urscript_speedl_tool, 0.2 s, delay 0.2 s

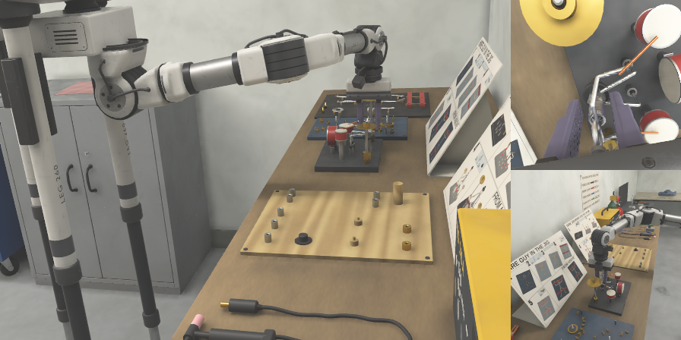R 264 438 1480, -1 100 0, -97 -1 25, 30. Base. Camera 521, -3 34 94, 100 8 0

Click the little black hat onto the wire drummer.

speedl(in_tool([0.000, 0.001, -0.146, 0.00, 0.00, 0.00]), a=5)
rq_move(157)
set_base([0.000, 0.000, 0.00])
